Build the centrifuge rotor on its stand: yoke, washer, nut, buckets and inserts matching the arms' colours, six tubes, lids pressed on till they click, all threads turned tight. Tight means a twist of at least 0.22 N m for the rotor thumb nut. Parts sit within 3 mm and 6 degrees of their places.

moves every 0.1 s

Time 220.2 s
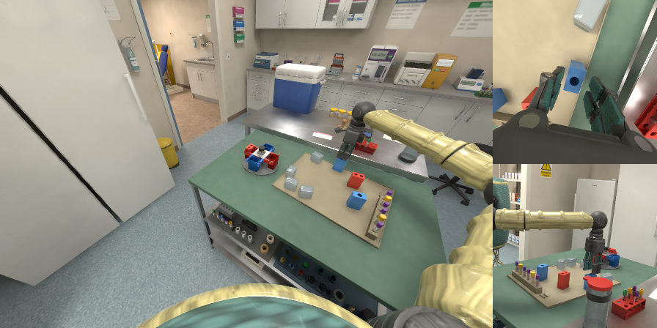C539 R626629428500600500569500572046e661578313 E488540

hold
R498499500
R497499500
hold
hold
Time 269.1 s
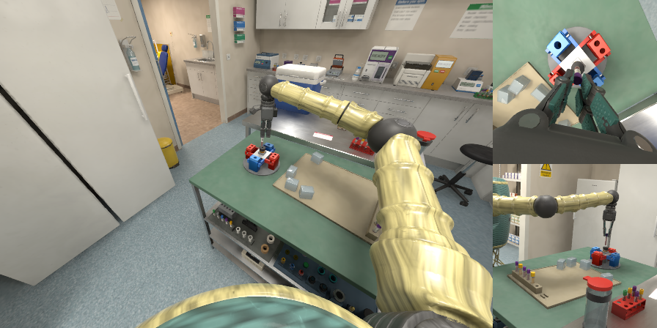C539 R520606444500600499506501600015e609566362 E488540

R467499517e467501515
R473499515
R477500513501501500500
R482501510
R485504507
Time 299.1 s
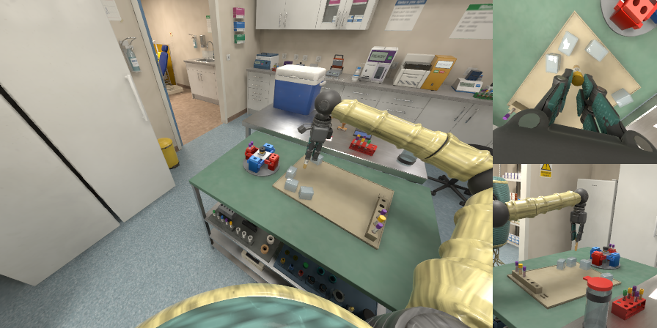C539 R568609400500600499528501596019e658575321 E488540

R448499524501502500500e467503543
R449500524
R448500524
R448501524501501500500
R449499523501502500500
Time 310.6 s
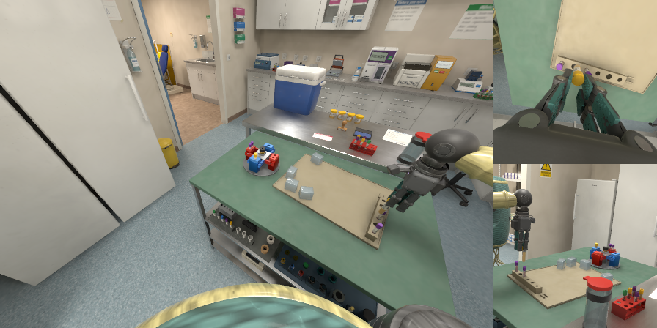C539 R627614340500600500567500574019e681575233 E488540

R482475522
R479488526
R476496530500501500500
R472499534
R469500538500501500500
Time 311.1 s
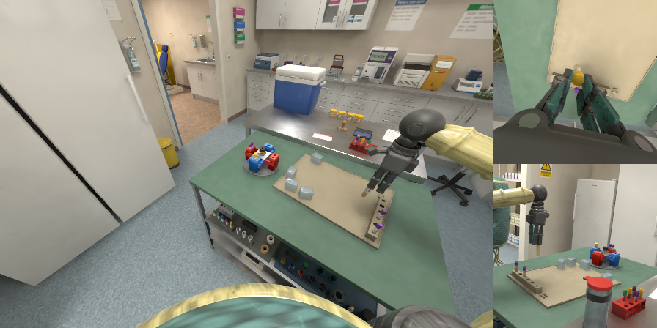C539 R614609356500600500568500573019e681576256 E488540

R466500542500501500500
R464500544501501500500
R464500544501501500500
R464500544501502500500
R464500544
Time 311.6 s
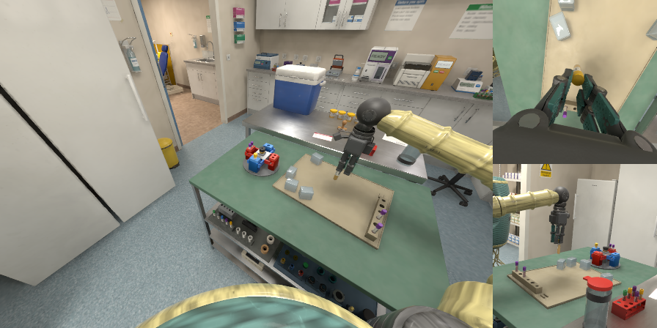C539 R596609379500600499570500571019e675576289 E488540

R464500544501501500500e478503556
R464500544501501500500e475505554
R464500544501501500500
R464500544501502500500
R464500544
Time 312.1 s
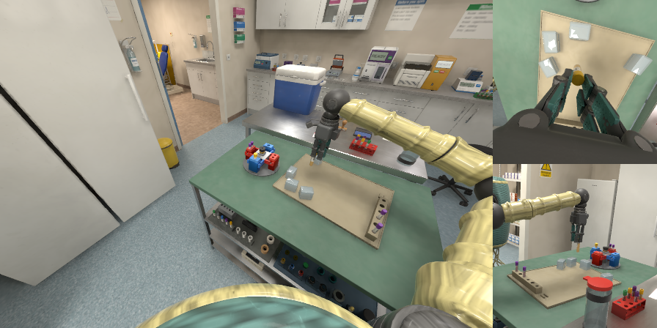C539 R576609403500600499572501569019e660577317 E488540

R465500544501501500500e467502546
R465500544501501500500e465503544
R465500544501501500500e463502543
R464500544501501500500
R464500544501502500500
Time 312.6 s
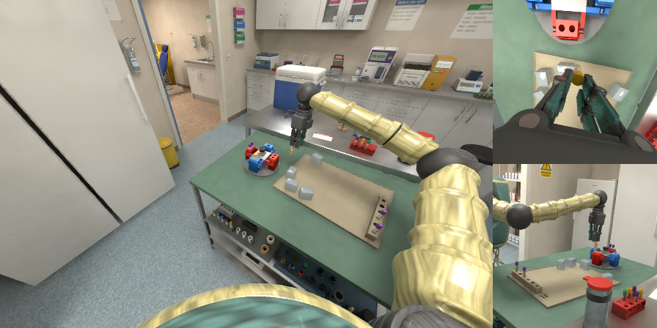C539 R557609427500600499573501568019e641578341 E488540

R466500543
R468500541e460500532
R470500538501501500500
R473500534
R477499529502501499500
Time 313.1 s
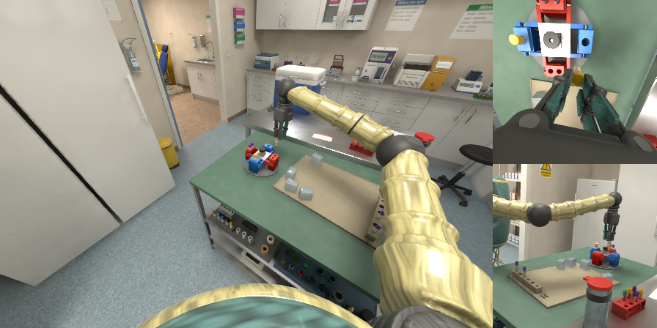C539 R541610447500600499575501566019e619577357 E488540

R481499524
R485500520501501500500
R489501516
R492503512
R495504507
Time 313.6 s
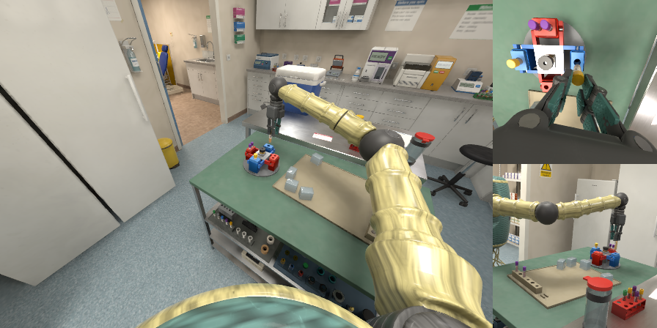C539 R534611456500600499576500565019e607576364 E488540

R496503503
R499503501
R500502500
R500502499
hold
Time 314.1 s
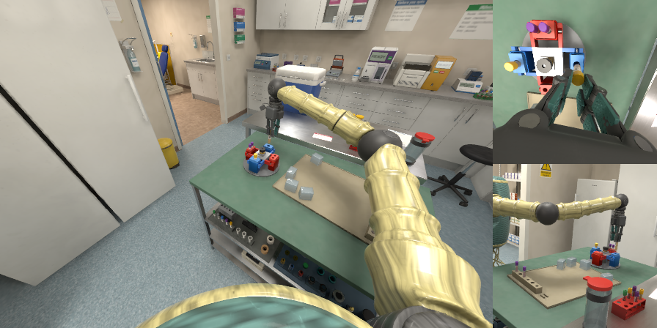C539 R533612457500600500576500565019e606576364 E488540

hold
hold
hold
R500501500
R499506500499500499500
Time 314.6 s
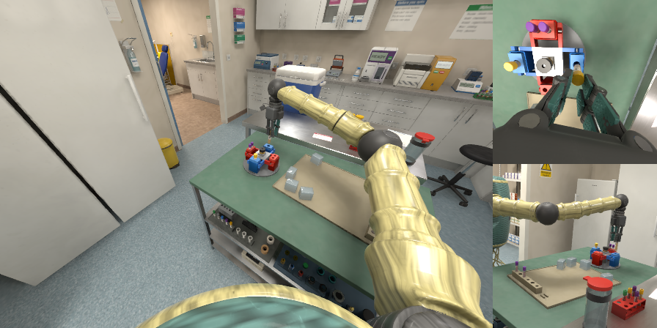C539 R533613457500600500576500565019e606577364 E488540

R497512500498500499500e494509504
R497514500e497509502
R499513500e500507500
R500514500
R499518499
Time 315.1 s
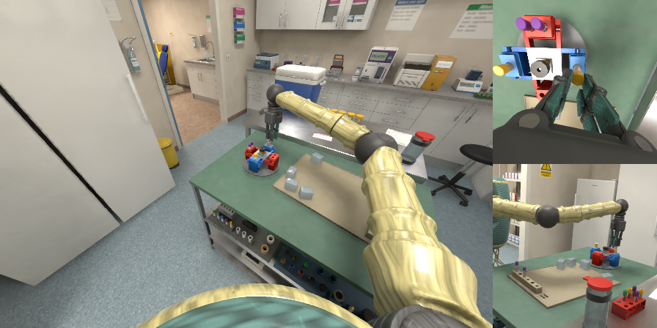C539 R533620457501600498576501565019e605579365 E488540

R499520500
R500519500
R500515500
R500510500
R499505500
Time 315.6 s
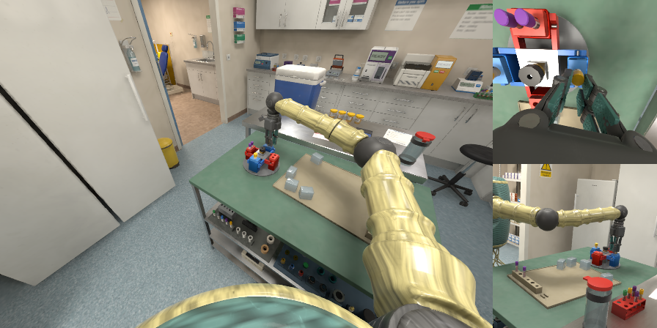C539 R533628458501600498576501565019e606583364 E488540

hold
hold
R500500499500500500510
R500500499500500500509
hold
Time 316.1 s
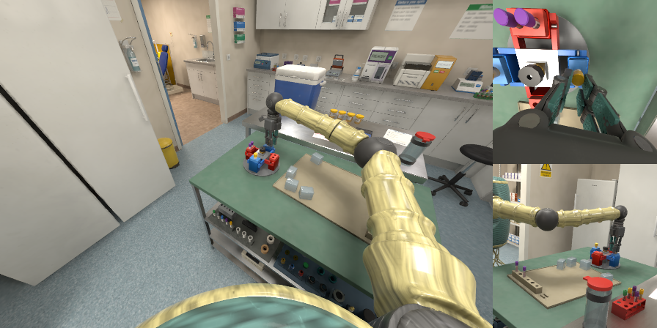C539 R533628457500600498576501565019e606583364 E488540

hold
hold
hold
R499498500
R499492500
